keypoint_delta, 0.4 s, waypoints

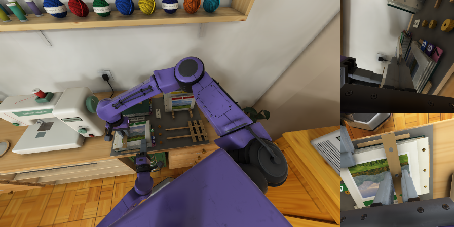R -244 560 277, 0 100 -1, -99 0 -13, 20. L -143 594 243, -12 0 99, 9 100 1, 4. Base. Head -31 54. Camera 1424, 0 81 59, 100 0 0

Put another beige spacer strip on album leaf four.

R500500500492500499509500501 L500509500499496500500505500 B500500500
